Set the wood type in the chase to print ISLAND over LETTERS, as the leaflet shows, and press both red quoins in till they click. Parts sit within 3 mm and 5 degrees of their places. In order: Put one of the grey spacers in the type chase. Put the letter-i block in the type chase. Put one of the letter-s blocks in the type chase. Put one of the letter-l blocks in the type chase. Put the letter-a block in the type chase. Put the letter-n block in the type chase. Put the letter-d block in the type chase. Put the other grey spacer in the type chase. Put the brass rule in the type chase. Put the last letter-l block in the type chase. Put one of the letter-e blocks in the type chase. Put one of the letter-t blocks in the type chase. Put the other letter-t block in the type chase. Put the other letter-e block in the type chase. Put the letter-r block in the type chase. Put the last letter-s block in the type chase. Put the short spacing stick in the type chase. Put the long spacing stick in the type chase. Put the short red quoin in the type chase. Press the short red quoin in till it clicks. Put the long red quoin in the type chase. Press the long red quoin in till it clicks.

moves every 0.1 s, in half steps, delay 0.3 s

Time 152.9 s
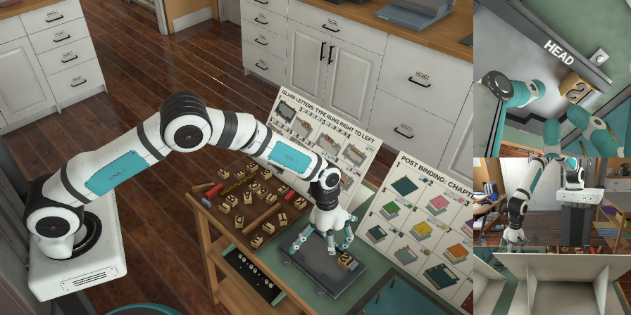C543 R555742419517597481543475413031t500476647i610465632m514519647r486519647l387463629e464620413

R398504557520578504500
R400506556518578505500
R414508548516568506500
R431510537511554506500
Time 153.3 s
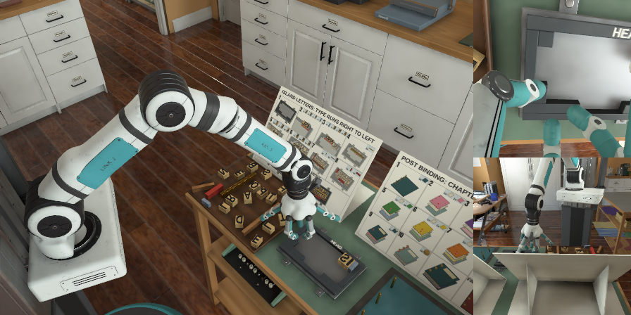C543 R530741434508599491481492402031t500476647i610465632m514519647r486519647l387463629e456609416

R451514527507538506500
R470516516506524504500
R485510507503512503500
hold
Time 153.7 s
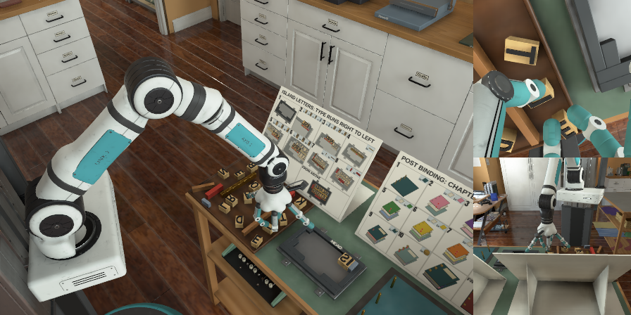C543 R514743443503600497442499419031t500476647i610465632m514519647r486519647l387463629e450604420

hold
hold
R498510496
R498522496
R499526498
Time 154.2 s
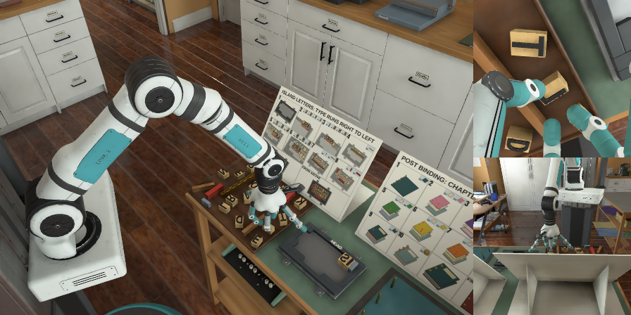C543 R510746446500600499433500426031t500476647i610465632m514519647r486519647l387463629e450604421

R499522498
R499516498502498499500
R498510496
hold
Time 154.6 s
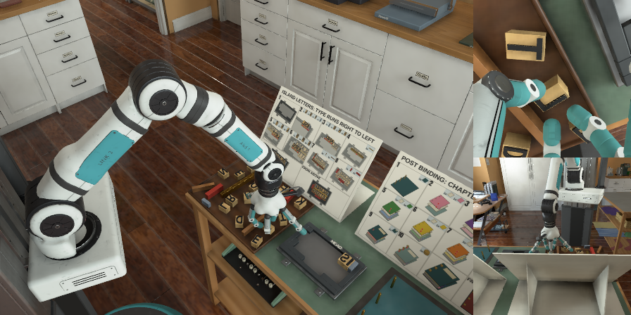C543 R510750446500600499433500426031t500476647i610465632m514519647r486519647l387463629e452607422

hold
hold
Rt500504500m498497500r502497500
Rt500505500m497496500r503496500
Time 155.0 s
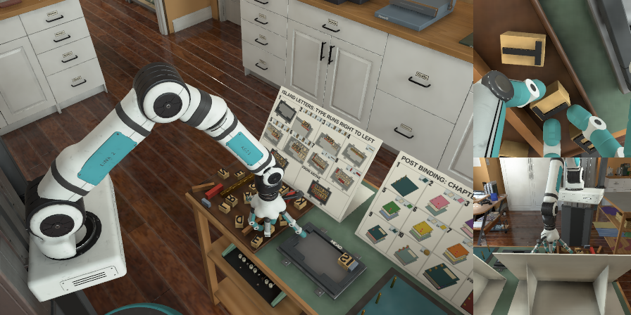C543 R510753446500600500433500425031t500476647i610465632m514519647r486519647l387463629e453608422

Rt500505500m497496500r503496500
Rt500505500m497496500r503496500
Rt500501500r503496500
Rt500503498i502499498m498497498r502498498l502501502
R499496498i501499499r501498498l504502503
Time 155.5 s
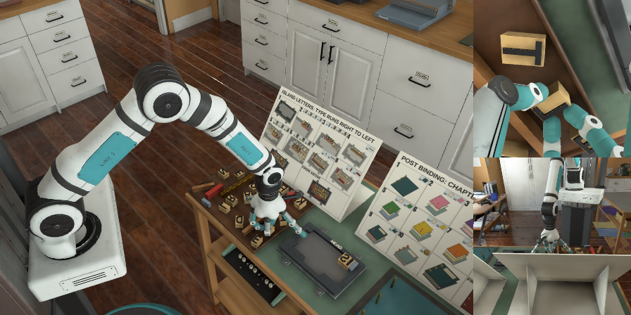C543 R510752446500600500433500426023t500481647i610465632m512516647r488516647l387463629e453608422

R499488498i500499500m499499498l504502504
R497474499m500499499l505502504
R497460499
R504456494500496500500i499501501r500498499
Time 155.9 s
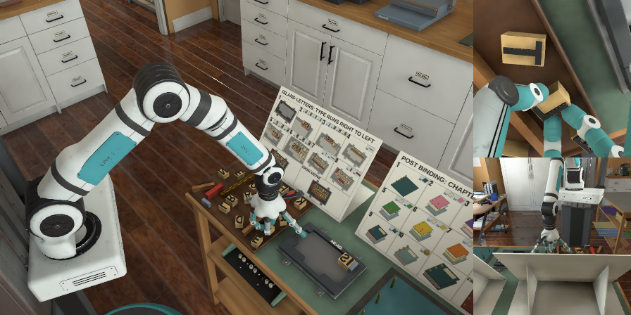C543 R510752446500600500433500425021t500481647i609465633m510515647r490515647l389464631e453608422

R517466488500484500500
R537476479501468502500m500498499l501500501
R556482468501450502500
R575486457500434500500
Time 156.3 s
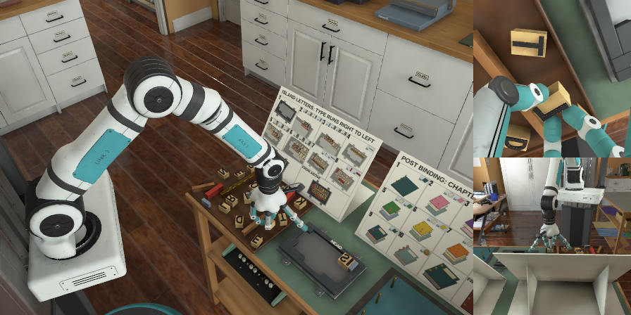C543 R511744445501600500435501424021t500481647i608465633m510515646r489515647l394466635e450604420

R588488452500422500500
R594492447500416500500
R598496445499414498500
R597498448499414498500
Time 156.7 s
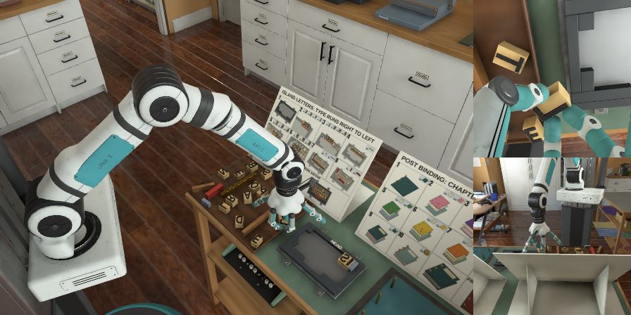C543 R525741438500600500472500404021t500481647i608465634m511515646r489515646l395466636e454606416

R586500452499420498500m501498500r499498499
R573506458502432499500
R554512469502450499500
R535516480499466498500
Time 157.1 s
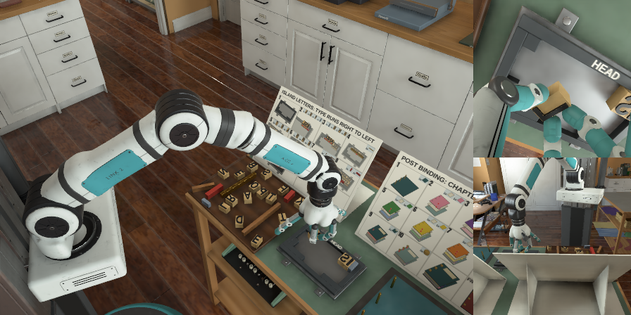C543 R546740427499600500536500407021t500481647i608465634m511515646r489515646l395466636e463618411

R516510491499482498500
R505500496
hold
hold
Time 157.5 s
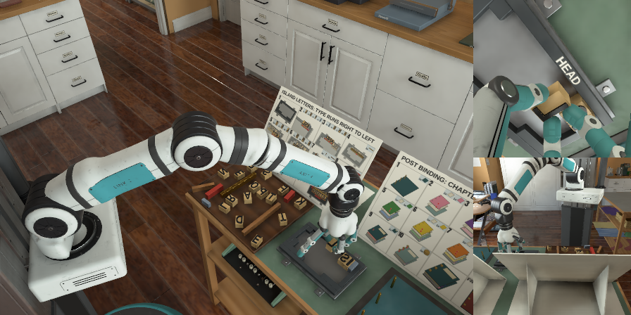C543 R557743421499600500565500424022t500481647i608465634m511515647r489515646l395466636e469629408

R497514499
R498528501
R500530500
R500522500
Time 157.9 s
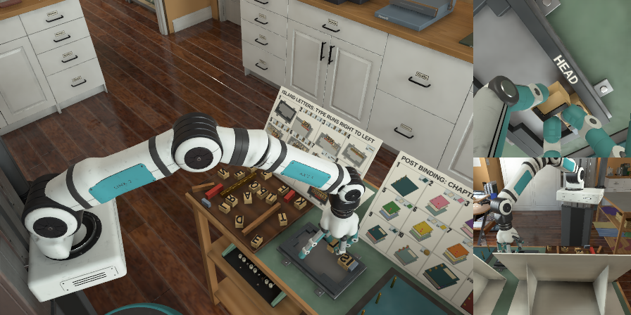C543 R557743421500600500566500424022t500481647i608465634m511515647r489515646l395466636e470630407

R498516501
R498510501
hold
hold
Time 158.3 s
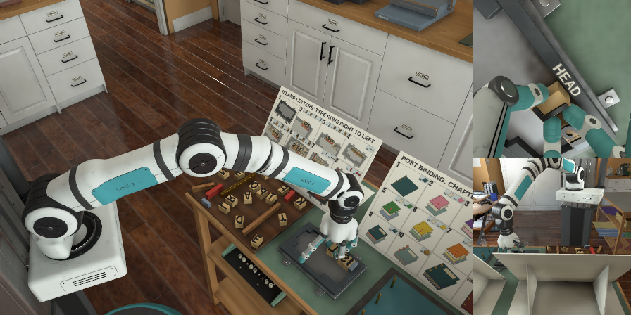C543 R557749421500600500565500424022t500481647i608465634m511515647r489515646l395466636e471634408

R499498498
hold
Rt500502499r500498500
Rt500501500m500499500r500499500
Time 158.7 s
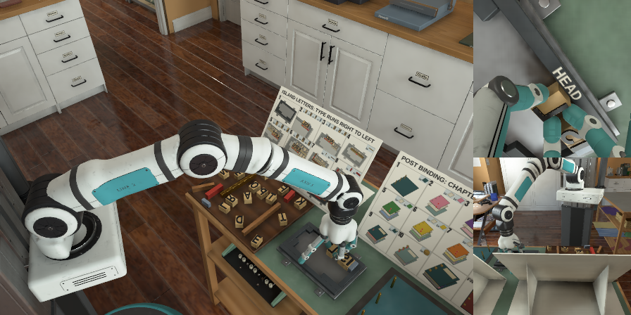C543 R557751422500600500565500424022t500481646i608465634m511515647r489515646l395466636e471635408

Rt500499500m500501500r500501500
Rr499501500
Rt500499500m501501500
Rt500499500m502501500r499501500
Rt500497500m503503500r498503500
Ri501500499r498502500l499500499
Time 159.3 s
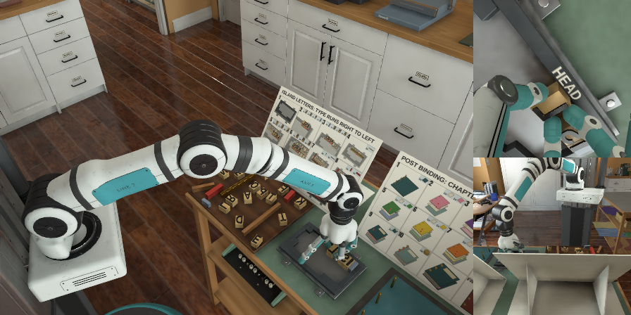C543 R557751421500600500565500424023t500480647i608465634m511516647r489516647l395466636e471635408

Ri503499498l496499496
Rt500499500i503499497r499501500l495498496
R497498499498500496500
R497494499488500488500m501501500
R496492500476500480500i503499497
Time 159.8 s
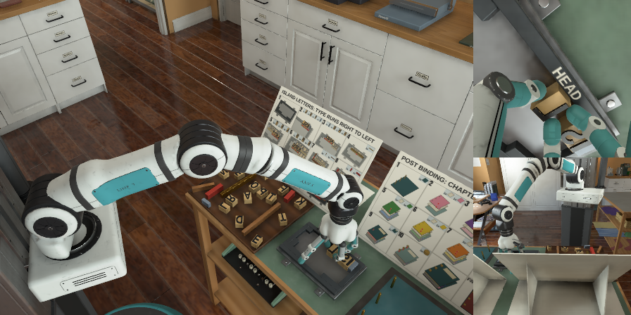C543 R557751421500600500565500424030t500477647i610465632m514518646r487518646l393465634e471635408

R495490502470500476500m500501500
R496492502471500476500l498500499
R503494497481500482500l498500498
R509496487491500491500
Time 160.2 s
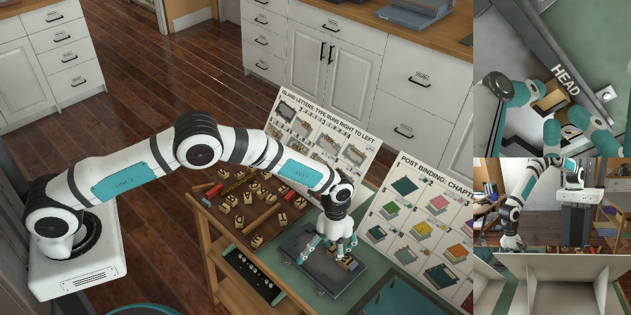C543 R557750421510599488565484425031t500476647i608465634m514519647r486519646l390464632e469631411

R513498481l498499498
R511500482
R508498488
R503498492
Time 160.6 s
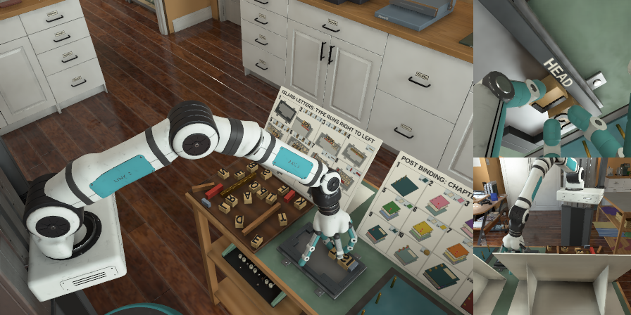C543 R559749420520595477562469428031t500476647i608465633m514519647r486519646l390465632e467627415

R500498496l499500499
hold
R499498498
hold
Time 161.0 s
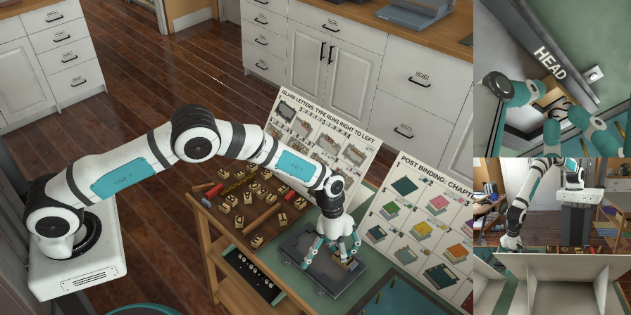C543 R561749417521595477562469428031t500476647i608465633m514519646r486519646l388463630e468629413

Rt500498500m501501500r499502500l498499498
R496496502t500497500m502502500r498503500
R495492502
R493480503
R494468505
R486468513501496502500
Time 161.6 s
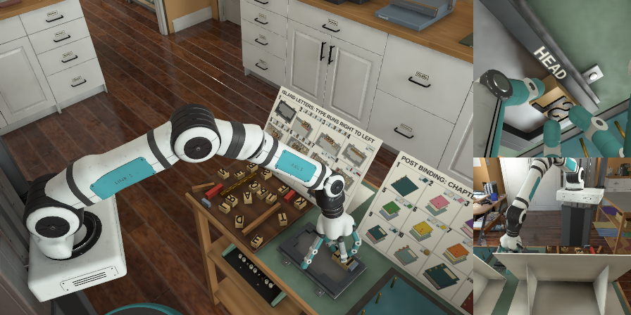C543 R561749418521595477562469428035t500474647i608465633m515521646r485521646l387463629e468629413

R474478520500490504500
R457484537501484508500
R439488554500478511500
R417490575502468514500
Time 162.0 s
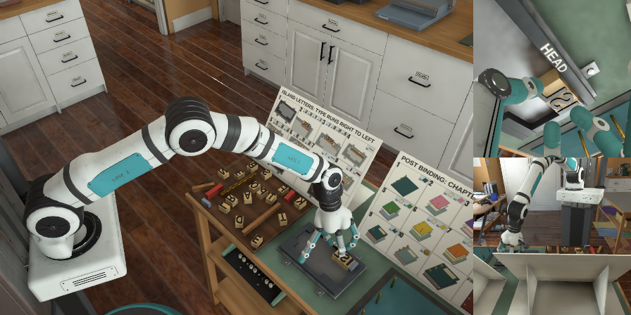C543 R558744420520595477564469430037t500473647i608465633m516521646r484522646l387463629e466624414

R403492587506462517500
R397494592506460517500
R397498592506460517500
R397500592507458516500
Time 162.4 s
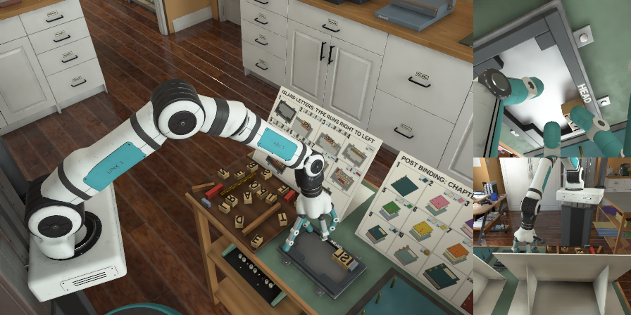C543 R543741434516597482579476444037t500473647i608465633m516521647r484522646l387463629e460616418

R397502592508458514500
R397504592508458514500
R401506591508460514500
R414508578509466511500
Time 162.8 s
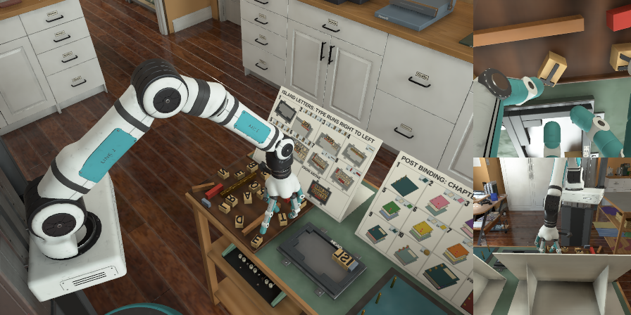C543 R524741452510599489594487467037t500473647i608465633m516521647r484522646l387463629e451609426

R429510562509472509500
R449512543508480507500
R468514526504486505500
R485510511
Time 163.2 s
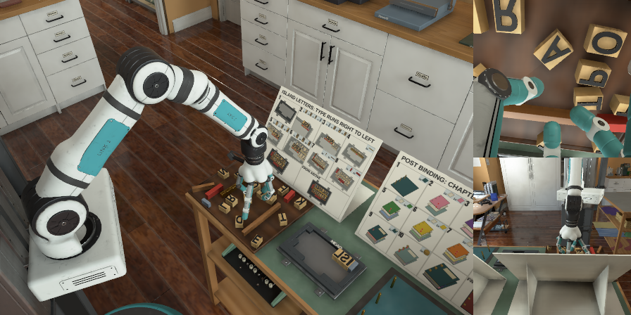C543 R501743474503600497600497498037t500473647i608465633m516521647r484522646l387463629e444605434

hold
hold
R499496498
hold
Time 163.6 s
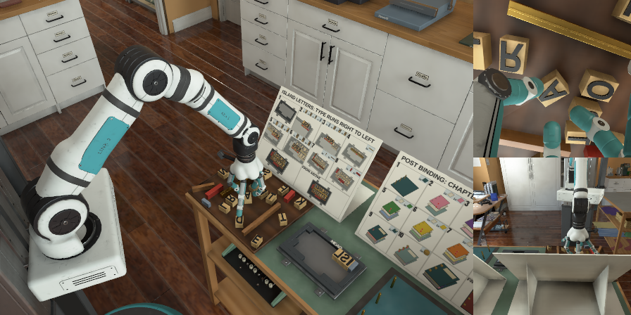C543 R495746479501600499600500507037t500473647i608465633m516521647r484522646l387463629e442606438

hold
R499510498
R498522496
R498526496501502502500
R499522498
R499514498
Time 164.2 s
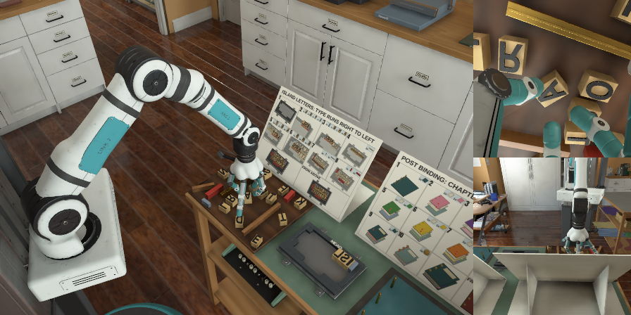C543 R495747479500600500600500507037t500473647i608465633m516521647r484522646l387463629e442607438

R499508498
R498504496
hold
R499498498
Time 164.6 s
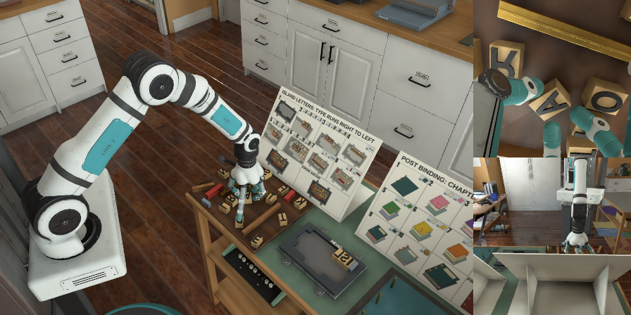C543 R495752479499600500600501506037t500473647i608465633m516521647r484522646l387463629e444610439

hold
Rt500502500i504498496m499499500r501499500
Rt500506500m497496500r503496500
hold
Rt500506500m497496500r503496500
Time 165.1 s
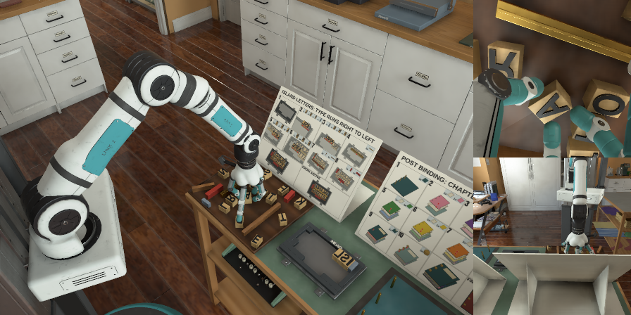C543 R495753479500600500600500506037t500473647i609465633m516521647r484522646l387463629e445610439

Rm497496500r503496500
Rt500503498m499499499r501499499
Ri501500499m499498498r501498498l502501502
R499490498t500503498i500501500l503501503
R499480498i499500500r500498499l504501503
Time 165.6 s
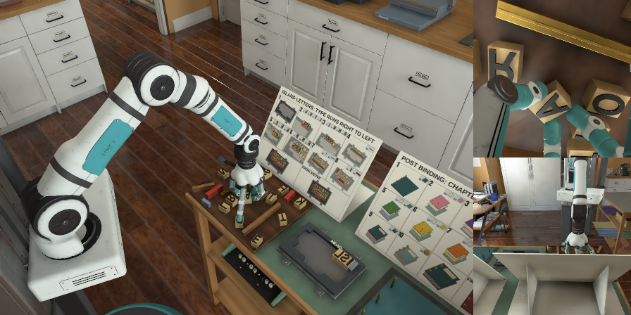C543 R495753479500600500600500506028t500479648i610464632m513518647r487518647l387463629e445610439

R497466497
R498456496500498500500i501499499l502501502
R508462490500488500500l504501503
R521476478500476500500
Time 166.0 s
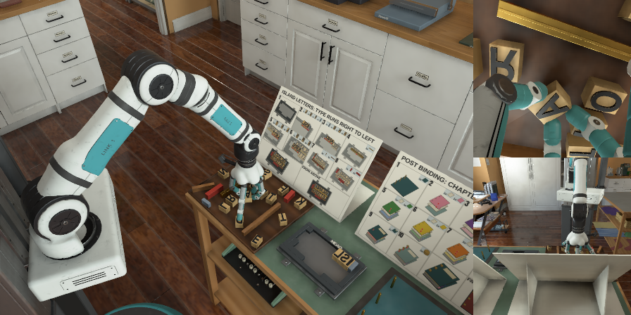C543 R495751479500600500600500506028t500479647i608465634m513518646r487518646l389464631e444609439

R538482463500460500500l502501501
R552484450500444500500m500498500l501501501
R563488436500430500500
R570490431500420500500
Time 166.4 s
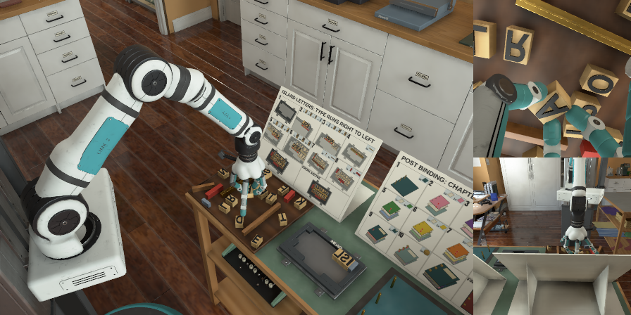C543 R497744477500600500599500515028t500479647i606465635m513518646r487518646l395465635e442605436

R574492430500416500500
R575492429499414498500
R575494429499414498500
R574496430500416500500
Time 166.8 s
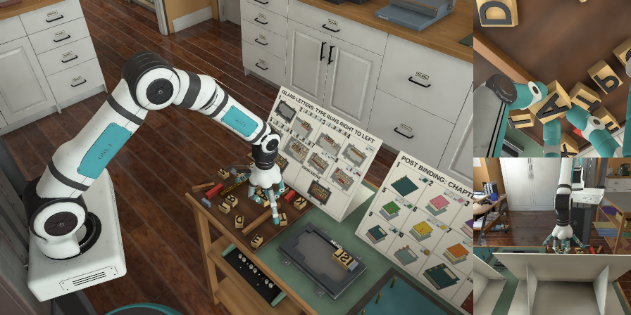C543 R510741465499600500579500561028t500479647i606465635m513518647r487518646l395466636e448606429

R574498430500416500500
R575500427499414498500
R576500426501414497500
R572502430502418499500
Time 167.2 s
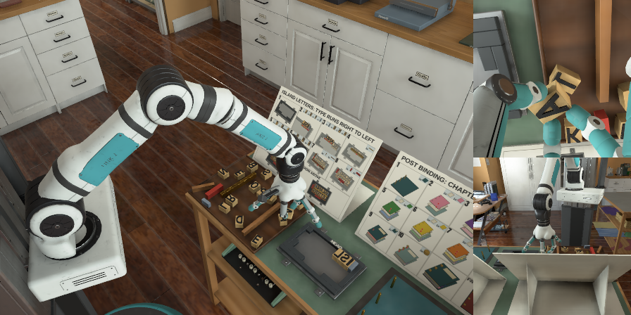C543 R527740449499600500526500596028t500479647i606465635m513518647r487518646l395466636e455611421

R564506438500426500500
R550508451499442498500
R533510466499460498500
R518508481499478498500
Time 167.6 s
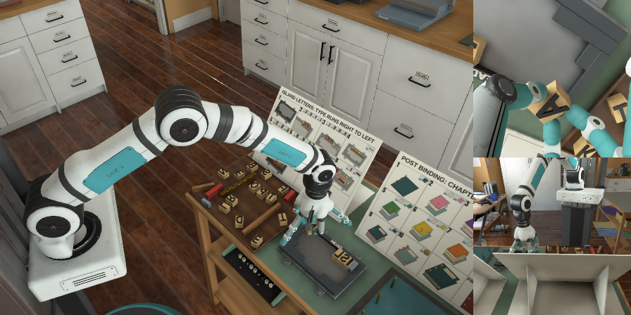C543 R544741434499600501463499593028t500479647i606465635m513518647r487518646l395466636e463619413

R506504493499492498500
R501500497
hold
hold
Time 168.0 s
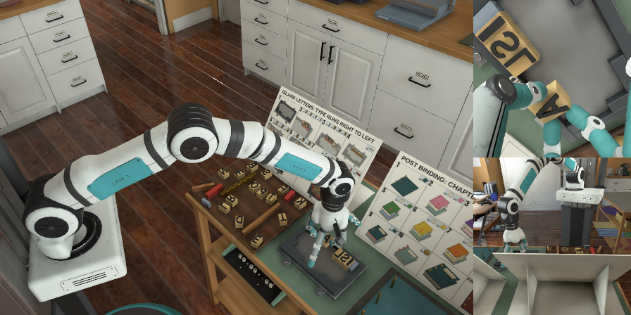C543 R552743426499600500435500576028t500479647i606465635m513518647r487518646l396466636e467626410

R497512499
R497528499502498499500m500497499r500499500
R497530499
R500522500
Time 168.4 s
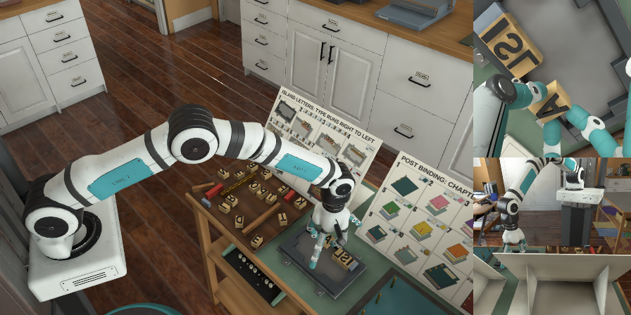C543 R552744426500600500435500576028t500479647i606465635m513518647r487518646l396466636e468626410

R500514500
R500510500
hold
hold
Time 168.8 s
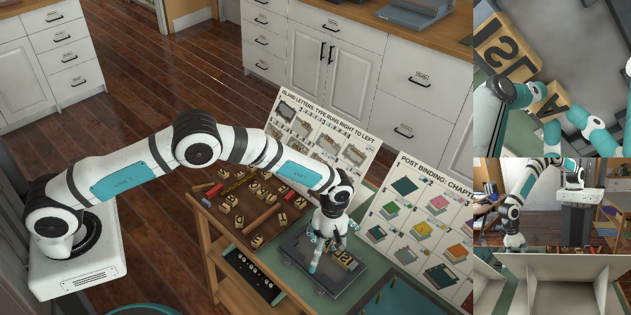C543 R552750426500600500434500575028t500479647i606465635m513518647r487518647l396466636e469630410

hold
Rt500501499i501500499m500499499
Rt500501500i501500500m500499500r501500500
Rt500499500m500501500r500501500
Ri501500499m501501500r499501500
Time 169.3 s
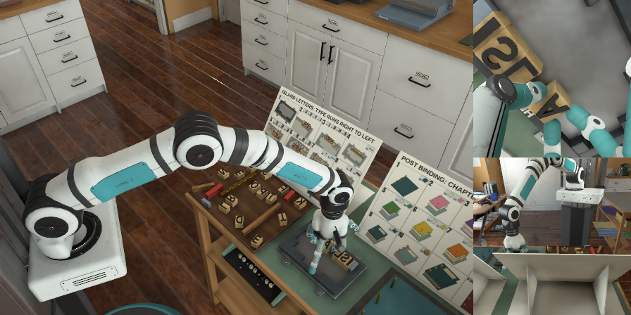C543 R553751426500600500434500575028t500479647i606465635m513518647r487518647l396466636e469631410

Rt500499500i500499500m501501500r498501500
Rt500498500i498500501m501501500r498501500
Rt500497500i499500501m502503500r498503500
Rt500496500i503499498r499502500l497499497
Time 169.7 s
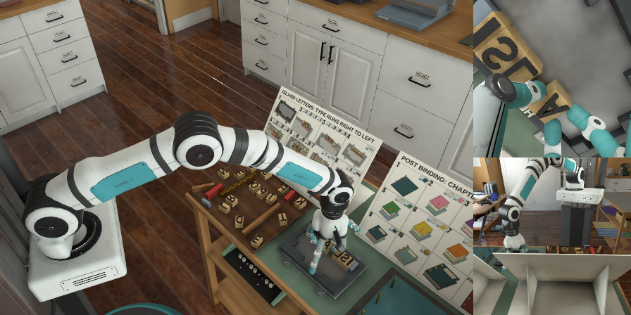C543 R553751426500600500434500575029t500478647i606465635m514518647r487519647l396466636e469631410

Rt500498500i506499495l494498495
Ri505499496l493498495
R497498499494500496500
R497496499483502486500
R496492502475502478500t500499500l499499499
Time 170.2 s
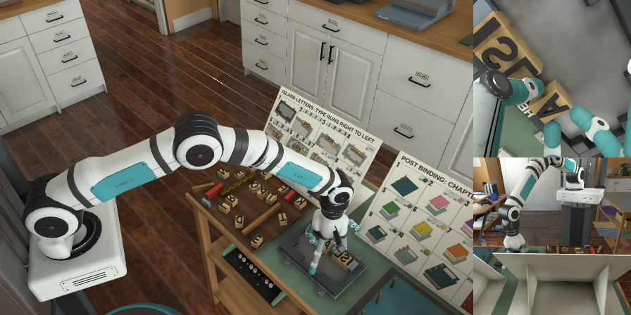C543 R553751426500600500434500575037t500474647i608464634m516521647r485522647l393465634e469631410

R495492502474500477500i501500499l498499498
R499494498478500481500i501500499
R507496490486500489500
R513496485
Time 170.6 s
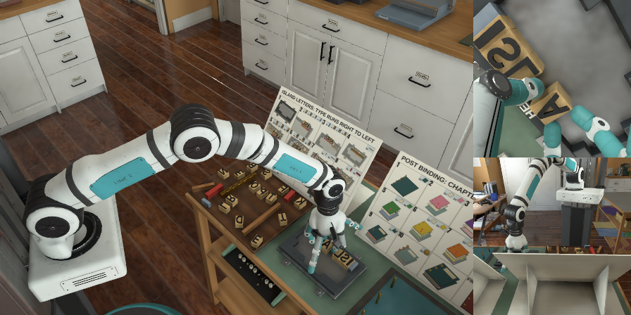C543 R553751426507599492435511576037t500474647i611464631m516522647r485522647l390465632e467627414

R511498482i501500499
R509498485
R506498489
hold
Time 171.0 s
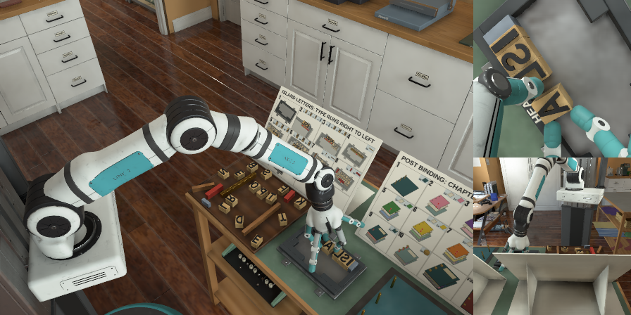C543 R554750424518596479437528573037t500473647i612464630m516522647r485522647l388463630e466626416

hold
hold
R496496502
R495492502
